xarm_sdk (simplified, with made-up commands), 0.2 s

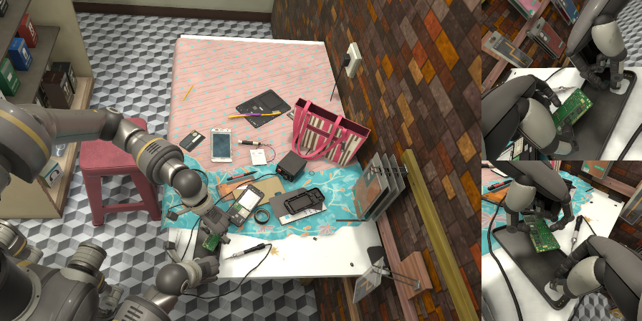R 574 185 14, -23 32 -92, 87 49 -5, 0, tips 12 31 105, 13 47 105, 5 37 62, -8 34 55, -18 33 50. L 587 258 31, 2 -1 -100, -94 33 -2, 19, tips 14 -17 91, 14 -60 92, 5 -37 54, -8 -35 48, -18 -35 44. Camera 663 -177 1022, -5 58 -81, 97 22 10
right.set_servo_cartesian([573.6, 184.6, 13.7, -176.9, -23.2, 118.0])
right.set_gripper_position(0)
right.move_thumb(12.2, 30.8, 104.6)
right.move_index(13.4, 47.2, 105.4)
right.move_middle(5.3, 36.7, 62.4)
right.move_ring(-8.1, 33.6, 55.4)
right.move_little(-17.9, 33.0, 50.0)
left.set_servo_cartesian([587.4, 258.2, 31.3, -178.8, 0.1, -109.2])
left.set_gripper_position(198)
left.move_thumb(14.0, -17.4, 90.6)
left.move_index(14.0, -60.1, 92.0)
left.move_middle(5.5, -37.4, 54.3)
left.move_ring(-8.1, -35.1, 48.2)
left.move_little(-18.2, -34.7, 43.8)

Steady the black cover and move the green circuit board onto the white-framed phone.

right.set_servo_cartesian([572.9, 184.0, 10.5, -176.6, -23.1, 117.9])
right.set_gripper_position(63)
right.move_thumb(12.3, 27.1, 104.6)
right.move_index(12.4, 55.2, 106.4)
right.move_middle(5.3, 36.8, 61.9)
right.move_ring(-8.1, 33.5, 55.4)
right.move_little(-17.8, 33.0, 50.1)
left.set_servo_cartesian([592.3, 269.2, 42.3, -179.2, -0.1, -107.7])
left.set_gripper_position(40)
left.move_thumb(13.7, -21.5, 89.5)
left.move_index(15.0, -55.0, 90.5)
left.move_middle(5.5, -37.0, 54.6)
left.move_ring(-8.2, -34.8, 48.4)
left.move_little(-17.7, -34.0, 44.4)
